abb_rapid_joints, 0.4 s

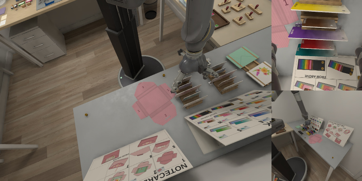R joints 18 46 -6 117 9 3 -87, 546 -222 921, 22 -15 -96, 56 83 0, 152, tips 0 -93 176, 30 125 157, 0 90 178, -30 125 157. Torso joints 924. Base. Camera 562 -574 1516, -35 26 -90, 81 57 -16
MoveAbsJ [18.0,46.2,-5.6,116.6,8.5,2.7,-87.2], vmax, fine, tool0;
g_MoveTo 152.3;
Set_thumb [0.0,-92.6,175.9];
Set_index [30.3,124.7,156.8];
Set_middle [0.0,90.2,178.2];
Set_ring [-30.3,124.7,156.8];
Set_torso [924.5];
Set_base [0.0,0.0,0.0];

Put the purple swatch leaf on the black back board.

MoveAbsJ [18.0,46.6,-5.2,117.4,9.4,-0.5,-86.2], vmax, fine, tool0;
Set_thumb [0.0,-92.3,176.1];
Set_index [30.3,124.3,157.1];
Set_middle [0.0,90.1,178.2];
Set_ring [-30.3,124.3,157.1];
Set_base [0.2,0.0,0.0];
